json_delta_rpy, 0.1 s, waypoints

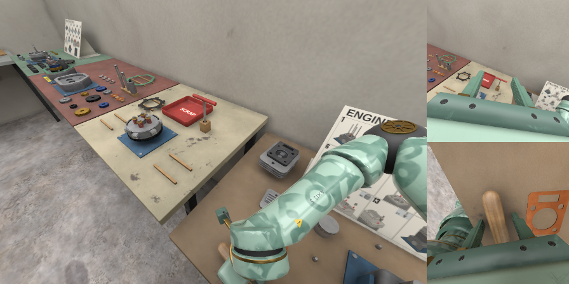R 311 -59 18, 3 3 -100, 70 -71 0, 59. L 497 239 535, 88 -40 -26, -41 -91 0, 60. Base. Head 0 41. Camera 232 0 495, 74 0 -67, 0 -100 0

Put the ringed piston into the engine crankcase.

{"right": {"position": {"x": -0.1, "y": -0.4, "z": 13.7}, "rotation": {"roll": -0.1, "pitch": -0.2, "yaw": -0.2}}, "left": {"position": {"x": 1.8, "y": -19.7, "z": -4.5}, "rotation": {"roll": 4.6, "pitch": 3.8, "yaw": -1.6}}, "base": {"forward": 0.0, "left": -0.2, "turn_left": 0.0}, "head": {"pan": -0.3, "tilt": 0.0}}
